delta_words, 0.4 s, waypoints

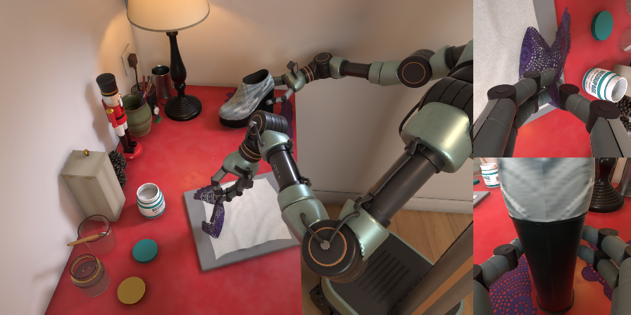R 100 799 1014, -89 29 -36, -37 0 93, 53, tips 0 -35 145, 12 35 147, -12 34 147. L -45 764 558, -48 86 -17, -87 -50 -4, 0, tips 0 5 146, 12 -3 148, -12 -5 148. Camera 889, 0 74 67, 100 0 0

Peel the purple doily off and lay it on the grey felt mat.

R right 0 tipaway 0 close 15t500525493i500480496m500481496 L right 30 down 41 near 1 tipnear 2 tipleft 7t500484492i500513494m500512494
